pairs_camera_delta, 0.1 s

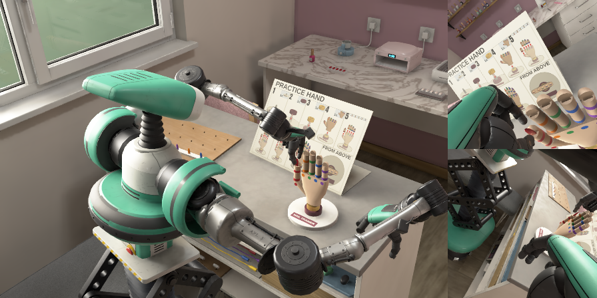R 378 239 1221, 6 84 53, -70 -35 62, 65, tips 15 7 124, 24 87 126, 7 87 125, -10 41 66, -21 39 60. L 227 27 1543, 12 81 58, -53 54 -65, 8, tips 15 -30 124, 15 -63 125, 6 -42 72, -10 -41 64, -22 -40 58. Base. Camera 1037, -5 -85 -52

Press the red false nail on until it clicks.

R: position x=+0 y=+0 z=+0 grip=+1 thumb thumb_x=+0 thumb_y=+0 thumb_z=+0 index index_x=+0 index_y=+0 index_z=+0 middle middle_x=+0 middle_y=+0 middle_z=+0 little little_x=+0 little_y=+1 little_z=-1 | L: position x=-2 y=-5 z=-10 rotation rx=+2.4 ry=+0.7 rz=-1.3 grip=-1 thumb thumb_x=+0 thumb_y=+0 thumb_z=+0 index index_x=+0 index_y=+0 index_z=+0 middle middle_x=+0 middle_y=-1 middle_z=+2 ring ring_x=+0 ring_y=+0 ring_z=+2 little little_x=+0 little_y=+0 little_z=+0 | base forward=+0 left=+0 turn_left=+0.0
